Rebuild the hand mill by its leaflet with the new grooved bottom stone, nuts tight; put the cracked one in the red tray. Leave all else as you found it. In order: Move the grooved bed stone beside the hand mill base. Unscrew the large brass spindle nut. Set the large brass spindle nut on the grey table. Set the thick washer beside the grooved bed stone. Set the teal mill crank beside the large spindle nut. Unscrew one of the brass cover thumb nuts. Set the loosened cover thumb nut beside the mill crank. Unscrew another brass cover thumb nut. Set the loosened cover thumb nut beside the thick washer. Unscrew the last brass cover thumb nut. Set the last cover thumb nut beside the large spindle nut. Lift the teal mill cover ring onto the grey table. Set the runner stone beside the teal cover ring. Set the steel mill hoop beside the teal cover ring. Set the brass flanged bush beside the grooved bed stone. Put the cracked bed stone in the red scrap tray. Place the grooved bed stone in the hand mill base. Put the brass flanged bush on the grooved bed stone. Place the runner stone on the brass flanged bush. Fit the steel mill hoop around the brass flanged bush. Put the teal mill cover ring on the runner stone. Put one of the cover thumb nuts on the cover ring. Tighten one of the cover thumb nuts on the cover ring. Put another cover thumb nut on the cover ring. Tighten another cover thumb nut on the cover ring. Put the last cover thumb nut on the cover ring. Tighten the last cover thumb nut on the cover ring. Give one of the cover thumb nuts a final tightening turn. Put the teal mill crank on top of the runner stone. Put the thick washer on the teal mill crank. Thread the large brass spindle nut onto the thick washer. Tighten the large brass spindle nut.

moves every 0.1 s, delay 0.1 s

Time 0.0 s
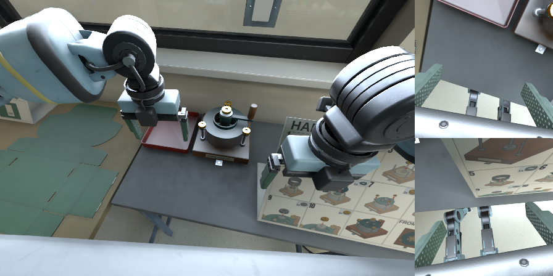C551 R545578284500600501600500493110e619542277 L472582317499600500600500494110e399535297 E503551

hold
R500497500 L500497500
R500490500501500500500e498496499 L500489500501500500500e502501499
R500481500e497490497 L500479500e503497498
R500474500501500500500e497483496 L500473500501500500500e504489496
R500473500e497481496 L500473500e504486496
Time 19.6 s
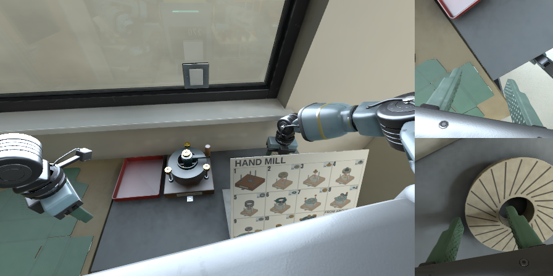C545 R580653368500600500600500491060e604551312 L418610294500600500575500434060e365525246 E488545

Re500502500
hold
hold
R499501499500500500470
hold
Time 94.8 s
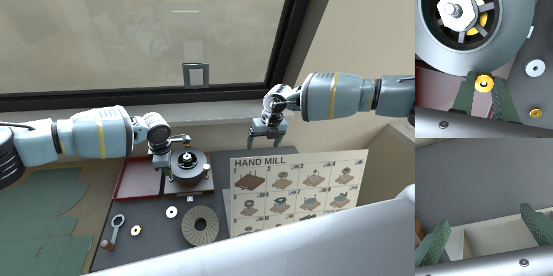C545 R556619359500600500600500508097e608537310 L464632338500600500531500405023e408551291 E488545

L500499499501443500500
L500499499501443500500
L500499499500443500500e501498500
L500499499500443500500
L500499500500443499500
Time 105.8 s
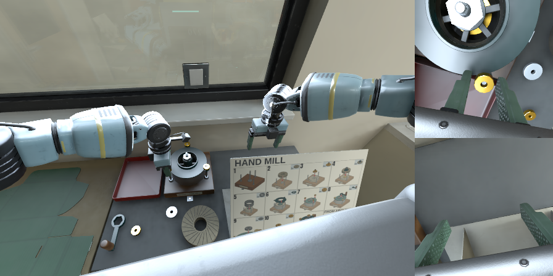C545 R556619359500600500600500508097e608537310 L464631338500600500496500400034e409551292 E488545

L500500500500535500500
L500500500
hold
hold
L500500500500500500480
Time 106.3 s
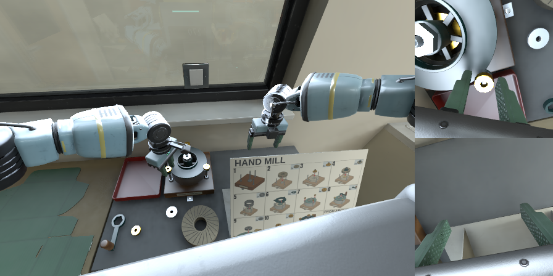C545 R556619360500600500600500508097e608537310 L464631338500600500456500410034e409551291 E488545

hold
hold
hold
L500500500500487500500
L500500500500464500500e500498500
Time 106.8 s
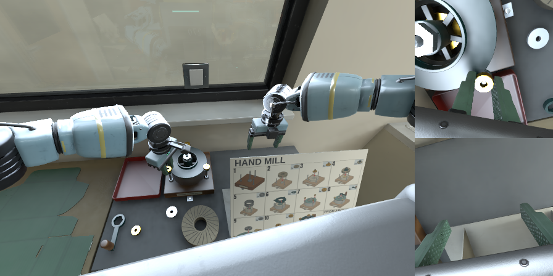C545 R556619360500600500600500508097e608537310 L464631338500600500462500407023e409551291 E488545

L500500500500447500500
L500500500500441500500e500498500
L500500500500441499500
L500500500500442500500
L500500500500441500500e499498500
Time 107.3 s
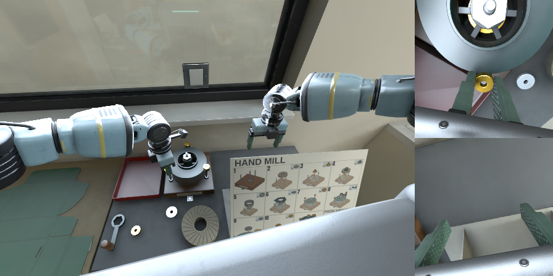C545 R556619359500600500600500508097e608537310 L464631338500600500561500420023e409551291 E488545

L500500500500441499500
L500500500500441500500
L500500500500441500500e500498499
L500500499501441500500
L500500499500441500500
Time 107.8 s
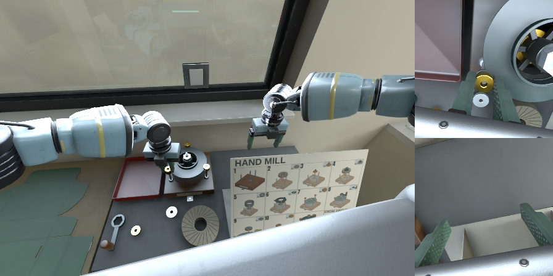C545 R556619360500600500600500508097e608537310 L464631338500600500599500517023e409550292 E488545

L500500499500441499500e499499500
L500500499500441499500
L500500499500441500500
L500500500500441500500e500499500
L501500500500441499500
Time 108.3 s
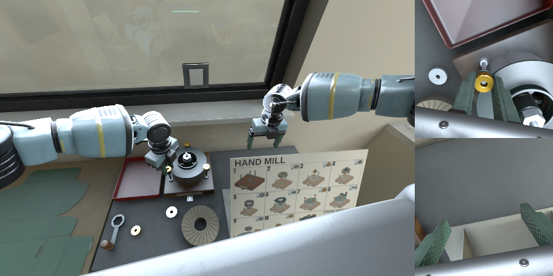C545 R556619359500600500600500508097e608537310 L464631338500600500530500595023e409550291 E488545

L501500500500441500500e500498500
L500500500500454500500
L500500500500478500500
hold
hold
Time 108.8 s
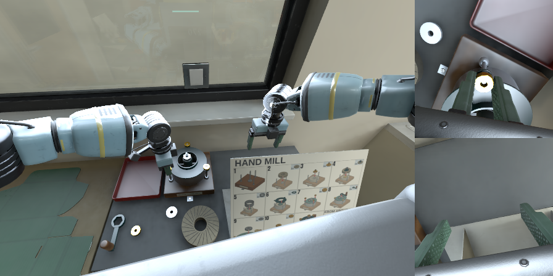C545 R556619359500600500600500508097e608537310 L464631338500600500467500594023e409549292 E488545

L500498500
L500496500
L500496500
hold
hold
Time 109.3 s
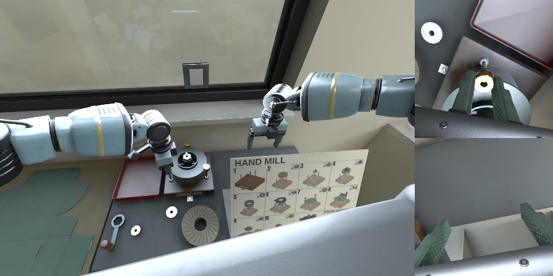C545 R556619359500600500600500508097e608537310 L464630338500600500468500595023e409549291 E488545

L499491499500501500500
L497484496500505500500
L489488487500518500500
L480500478500533500500e475493488
L473511472500542500500e470498484
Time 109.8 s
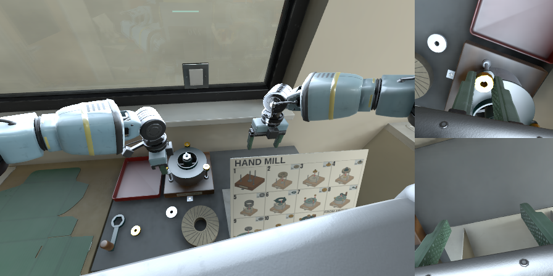C545 R556619359500600500600500508097e608537310 L459626333500600500494500600023e402546288 E488545

L471518469500546500500e470503482
L471525467499547501500e471508481
L471529468499548501500e474509481
L471533468499548500500e476510481
L472535470500546500500e479511481
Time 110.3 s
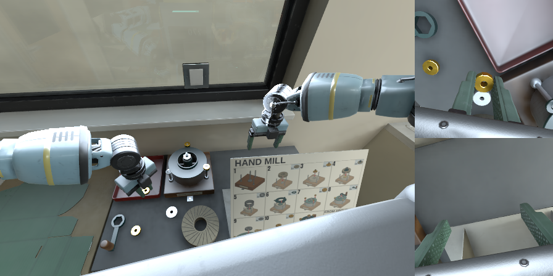C545 R556619359500600500600500508097e608537310 L444639316500600500573500569023e387549278 E488545

L478537475500537501500e486514486
L485534484500525501500e494515493
L492528492500513500500e500513498
L498519498
L501512500
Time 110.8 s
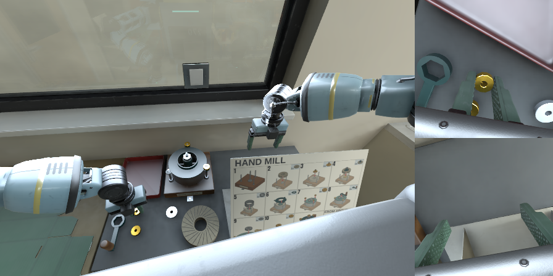C545 R556619360500600500600500508097e608536310 L437655308500600500594500534023e383556275 E488545

L500510499
L500506500
hold
hold
hold
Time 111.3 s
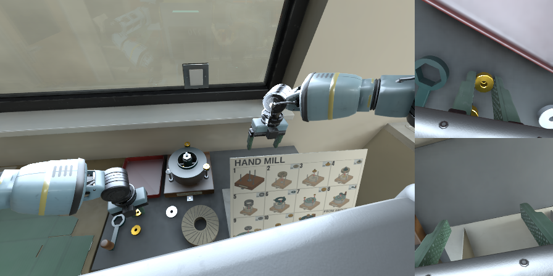C545 R556619360500600500600500508097e607537310 L437657308500600500594500534023e384557275 E488545

L500500501
hold
hold
hold
hold
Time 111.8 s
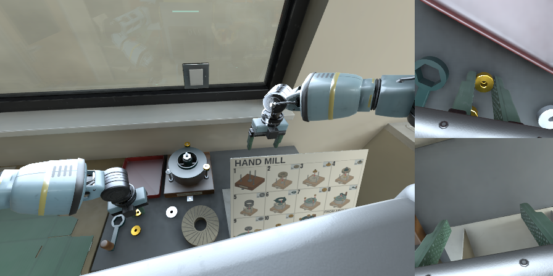C545 R556619360500600500600500508097e608537310 L437657308500600500594500534023e384557275 E488545

L500500500500500500515
hold
hold
hold
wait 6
L500491500
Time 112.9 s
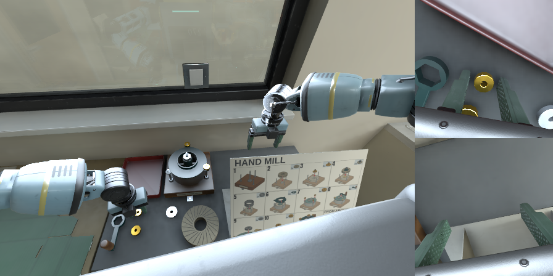C545 R556619360500600500600500508097e608537310 L437657308500600500594500534038e384557275 E488545

L501479502500501500500
L506465511503503501500
L514457521506506502500e506474508
L521457532509510503500e515474515
L526462541511512504500e521479519
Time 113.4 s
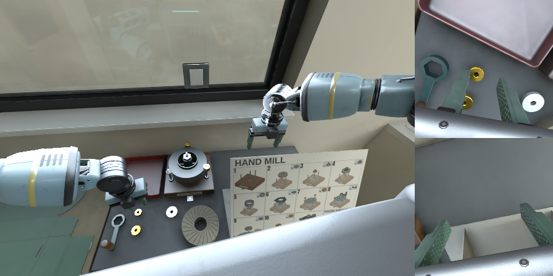C545 R556619360500600500600500508097e608537310 L441641315499600507596499528038e386547278 E488545

L530469546513513503500e525485520
L532472549514514502500e526488519
L533475550514515501500e527491517
L534479551515515501500e527496516
L535482553516515500500e527500515
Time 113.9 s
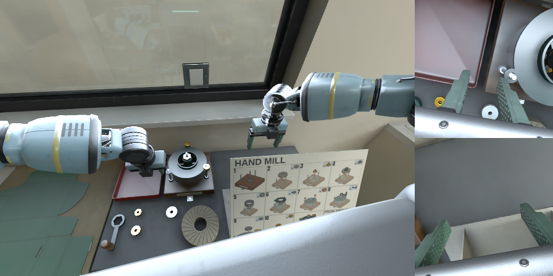C545 R556619360500600500600500508097e608537310 L457626340499595531600500502038e400541287 E488545

L536487553516516499500e527504514
L536491552515516498500e527509512
L536495550515515497500e527513511
L527504538512511497500e522516508
L518511525508508498500
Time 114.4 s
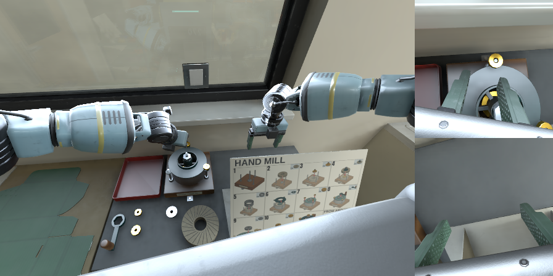C545 R556619360500600500600500508097e608537310 L476620367514583554597500475038e414546294 E488545

L508508512504504498500
L502505503
L499501500
hold
hold
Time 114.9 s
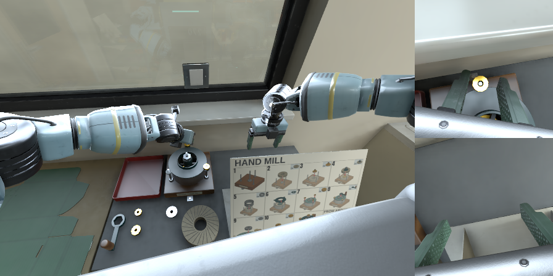C545 R556619360500600500600500508097e608537310 L479623372518580557595500470038e416549294 E488545

hold
hold
L500501500
hold
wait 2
L499509500
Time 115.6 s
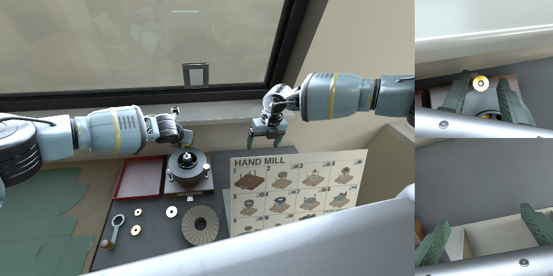C545 R556619360500600500600500508097e608537310 L479624372518580557595500470038e416549294 E488545

L499517501
L499518500
L500512501
L500507500
hold
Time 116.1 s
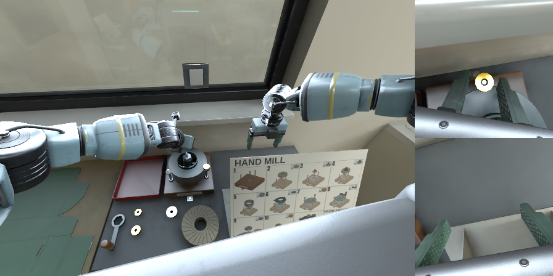C545 R556619360500600500600500508097e608537310 L479631372518580557595500470038e417554294 E488545

hold
hold
L500500500500500501475
hold
hold
hold
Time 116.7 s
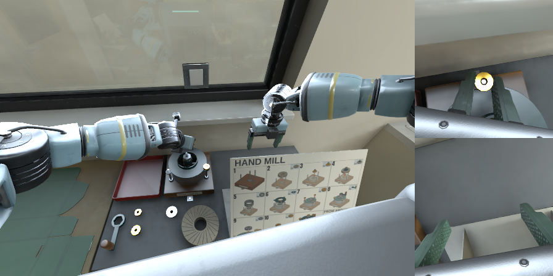C545 R556619360500600500600500508097e608537310 L479631372518580557595500470023e417554294 E488545

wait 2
L499500501501483500500
L499500501501466500500e525505506
L499500501500456499500
L499500500500455499500
L499500500500461500500e544509502
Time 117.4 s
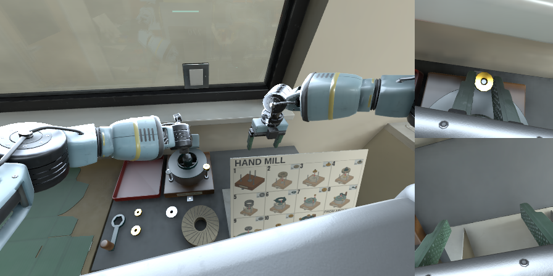C545 R556619359500600500600500508097e608537310 L479631372488580559598500519023e432558296 E488545

L499500499501472500510
L500500499501484500509
hold
hold
L500500500500504500500
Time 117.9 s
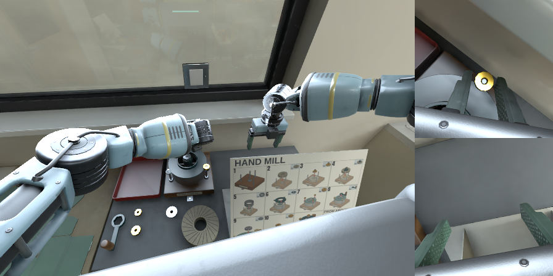C545 R556619360500600500600500508097e608537310 L479631372469580552586500552032e441560296 E488545

L500500501500518500500
L500500502500535500500e458489499
L499500501500546500500
L500500500499548500500e453488493
L501501499499541500500
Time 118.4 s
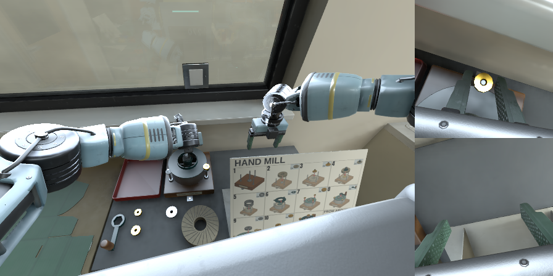C545 R556619360500600500600500508097e608537310 L479631372499580560600500501032e422555295 E488545

L502499500500531500484
L501500500500518500500
L500499501
hold
L500499501500497499500
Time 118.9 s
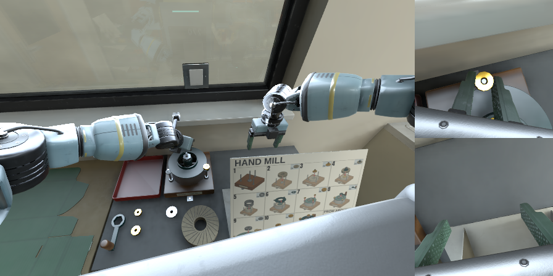C545 R556619360500600500600500508097e608537310 L479631372521580556593501464023e416554294 E488545

L500499501500482499490e508510501
L499499501500464499500
L499499501500454499500
L499499501501452499500
L499499500501458500500e546509504
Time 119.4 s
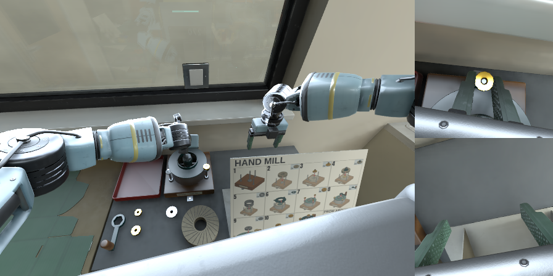C545 R556619360500600500600500508097e608537310 L479631372490580559599500516023e430560296 E488545

L499499500501470500510
L499499500501483500509
L500500499
hold
L500500500500503500500
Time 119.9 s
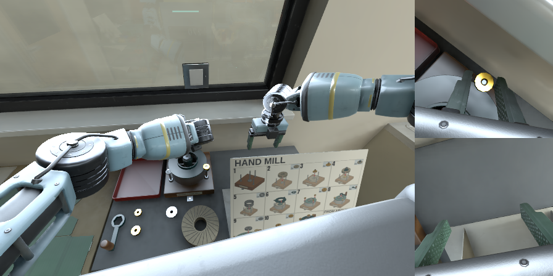C545 R556619360500600500600500508097e608537310 L479631372469580552586500551032e441562296 E488545

L501500501500518500500
L501500502500535500500e457490498
L499501501500546500500
L500500500500549500500e452489493
L501500499500542500500
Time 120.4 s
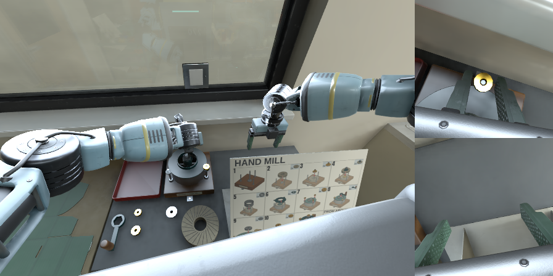C545 R556619360500600500600500508097e608537310 L479631372499580560600501501032e421558295 E488545

L502499500500531500484
L501500500500517500500
hold
hold
L500499500500497500500
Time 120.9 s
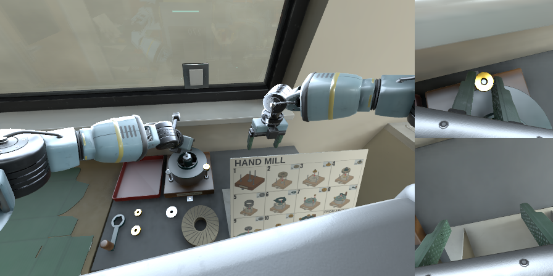C545 R556619359500600500600500508097e608537310 L479631372521580557593501464023e415557293 E488545

L499500500500482499500e508511500
L499500500500465499490
L499499500500454499500
L499499500500452499500
L499499499500459499500e546507505
